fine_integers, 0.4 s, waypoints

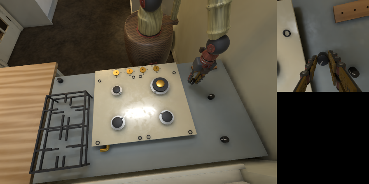R 454 185 81, 1 0 -100, 18 98 1, 31. Base. Camera 781 -193 747, -42 5 -91, 18 98 -4
45412,18451,8080,2839,31187,71,3131,0,0,0

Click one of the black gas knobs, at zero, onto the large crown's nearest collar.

36285,6617,11104,-5003,30960,-23,2092,6,1,1
